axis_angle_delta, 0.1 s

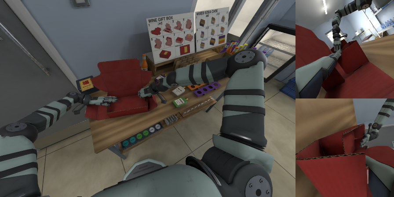R 541 -131 851, 50 -18 -85, 15 98 -12, 24, tips 17 25 105, 17 60 105, 3 62 106, -10 62 102. L 538 131 813, -25 -44 -86, -3 89 -45, 24, tips 48 -87 62, 22 -120 81, 4 -126 89, -15 -121 82. Base. Camera 124 -22 1366, 59 -17 -79, -28 -96 0

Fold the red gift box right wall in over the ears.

right position: -0.5 0.6 3.5; rotation: 0.25 0.96 0.09 5.5; gripper: 2.4; thumb: 0.0 0.0 0.0; index: 0.0 0.1 -0.1; middle: 0.0 -0.1 -0.1; ring: 0.0 0.0 0.0
left position: -0.1 0.0 -0.8; rotation: 0.61 0.79 0.01 1.2; gripper: 2.4; thumb: -0.1 0.0 0.1; index: 0.1 0.0 0.0; middle: 0.0 -0.2 -0.3; ring: -0.1 0.2 0.2
base: 0.0 0.0 0.0
